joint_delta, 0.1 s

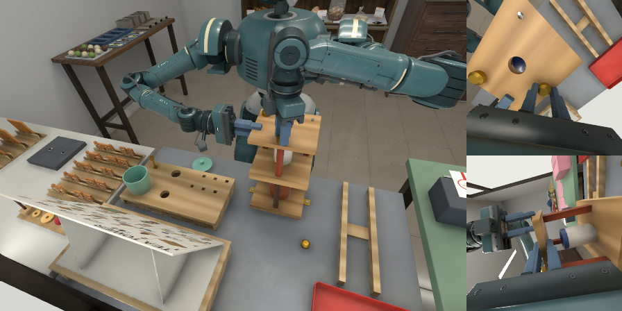R joints 63 54 -80 124 -17 21 -2, 354 13 1018, 1 100 0, 0 0 -100, 12. L joints 101 30 -78 107 -75 104 -162, 394 84 1041, 0 0 -100, 88 48 0, 25. Torso joints 340. Base. Camera 851 144 1418, -66 -28 -69, -32 94 -7

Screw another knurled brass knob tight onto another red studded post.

R504500497500499499503488 L499499499498502500500489 B500500500
